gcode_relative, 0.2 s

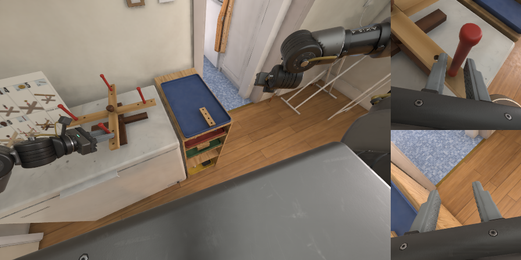R 512 -487 1080, 64 -37 -67, -50 -86 0, 46. L 521 232 992, 48 -65 -58, -81 -59 0, 25. Base. Head -19 57. Camera 117 -23 1484, 52 -18 -84, -32 -95 0

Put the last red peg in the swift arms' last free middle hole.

T2 G91 G1 X-12.3 Y15.9 Z16.2 A0.0 B0.0 C0.0 S39.8
